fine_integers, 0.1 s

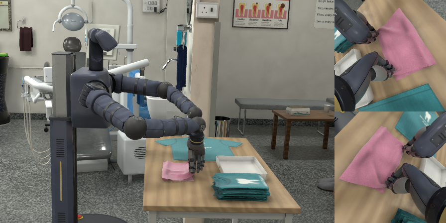R 526 -274 38, -3 -36 -93, 8 93 -36, 0, tips 15 42 125, 22 51 126, 5 44 124, -12 47 121, -28 49 110. L 530 -101 37, -3 36 -93, -9 93 36, 0, tips 16 -50 122, 23 -57 127, 5 -40 121, -13 -47 122, -27 -49 109. Base. Camera 378 -2135 705, 1 98 -21, 100 -1 3
52555,-27399,3791,-1259,-30698,5733,0,1458,4224,12451,2169,5126,12597,527,4369,12391,-1237,4726,12132,-2761,4869,10951,53024,-10124,3698,1465,-30667,-5765,0,1617,-5028,12247,2267,-5697,12748,538,-4038,12110,-1288,-4659,12207,-2743,-4865,10914,0,0,0

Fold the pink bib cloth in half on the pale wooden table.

52535,-27430,3325,-1383,-30841,4788,0,2026,7820,10446,1855,2784,11452,494,3700,11994,-1237,4720,12133,-2798,4951,10946,53127,-10065,3222,1568,-30857,-4804,0,1992,-7925,10508,1852,-2932,11484,483,-3723,11959,-1288,-4653,12207,-2749,-4859,10914,0,-1,0
